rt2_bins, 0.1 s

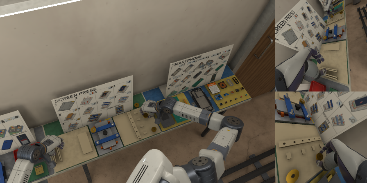R 526 -255 35, 0 0 -100, 77 64 0, 13, tips 14 28 124, 16 67 125, 7 44 64, -10 41 57, -22 41 51. L 478 265 119, 0 0 -100, -57 82 0, 26, tips 15 -26 124, 24 -68 125, 7 -67 125, -10 -41 66, -21 -39 59. Base. Camera -12 158 1404, 44 -27 -86, -40 -91 8

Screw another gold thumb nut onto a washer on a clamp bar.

0 129 144 133 128 128 131 255 128 128 128 128 128 128 128 129 128 128 129 127 128 129 127 128 128 128 128 128 128 186 128 128 128 128 128 128 128 128 128 128 128 128 128 128 128 128 128 128
